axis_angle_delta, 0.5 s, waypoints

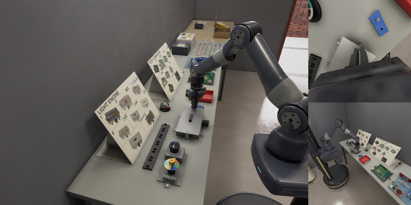R 411 -383 62, 1 0 -100, -78 -62 -1, 8. Base. Camera 508 721 771, 11 -84 -53, -99 -11 -2

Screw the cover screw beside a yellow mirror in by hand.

position: -0.1 0.0 -0.1; rotation: 0.01 0.00 -1.00 62.9; gripper: 0.0
base: 0.0 0.0 0.0
